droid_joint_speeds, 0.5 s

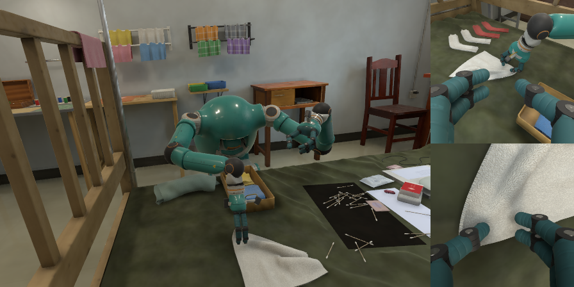R joints 120 51 -65 70 63 -79 53, 798 -167 27, 37 -5 -93, 92 -12 37, 30, tips 0 -24 145, 12 23 147, -12 23 147. L joints 91 54 0 110 79 -76 84, 674 102 272, 48 -77 -42, -85 -53 1, 30, tips 0 24 145, 12 -23 146, -12 -23 146. Torso joints 25. Base. Camera 1448 -365 597, -93 19 -32, 22 97 -6

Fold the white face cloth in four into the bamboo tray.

[-0.02, 0.05, 0.03, 0.06, 0.06, -0.09, 0.06, 0.73, 0.000, 0.000, 0.000, 0.000, 0.000, 0.000, 0.000, 0.000, 0.000, 0.00, 0.00, 0.00, 0.00, 0.00, 0.00, 0.00, 0.76, 0.000, 0.000, 0.000, 0.000, 0.000, 0.000, 0.000, 0.000, 0.000, 0.000, 0.000, 0.000, 0.000]
